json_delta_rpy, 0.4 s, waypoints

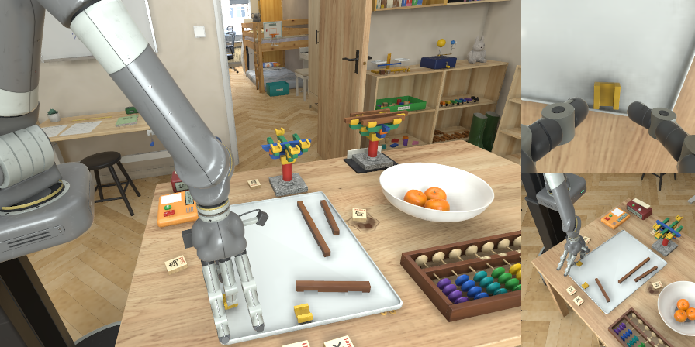R 387 -283 64, 0 -4 -100, -14 -99 4, 38, tips 0 -32 176, 30 124 157, 0 29 178, -30 122 159. Base. Camera 276 -743 552, 37 81 -45, 89 -44 -7

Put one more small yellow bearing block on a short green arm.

{"arm": {"position": {"x": 0.1, "y": 0.0, "z": -20.3}, "rotation": {"roll": -0.3, "pitch": 0.0, "yaw": -0.1}, "thumb": {"thumb_x": 0.0, "thumb_y": 0.4, "thumb_z": -0.1}, "index": {"index_x": 0.0, "index_y": -0.2, "index_z": 0.2}, "middle": {"middle_x": 0.0, "middle_y": 0.1, "middle_z": -0.1}, "ring": {"ring_x": 0.0, "ring_y": 3.5, "ring_z": -3.4}}, "base": {"forward": 0.1, "left": 0.0, "turn_left": 0.0}}
